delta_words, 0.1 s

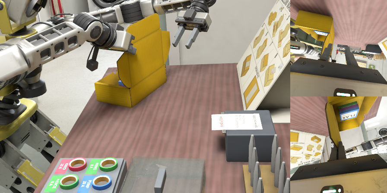R -78 379 1137, 44 57 69, -84 0 54, 2. L 84 427 1305, -49 58 -65, 80 0 -60, 42. Base. Camera 1377, -4 42 90, 100 9 0

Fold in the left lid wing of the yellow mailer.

R down 1 tipaway 0 close 2 L left 9 down 1 away 6 tipaway 0
